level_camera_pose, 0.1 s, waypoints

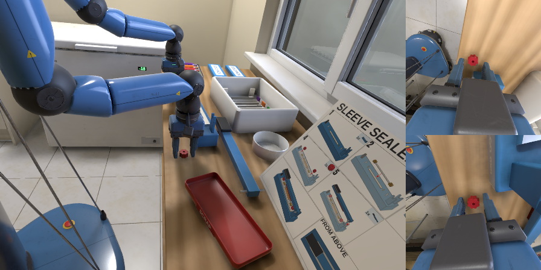R -6 458 595, 0 100 0, 97 0 26, 44. L -93 428 1040, 0 100 0, 97 0 25, 44. Base. Camera 1255, 6 54 84, 99 -11 0
R498614399500600500597500526044 L477607510500600500597500525044 B500500500

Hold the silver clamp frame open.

L477597509500600500597500525064
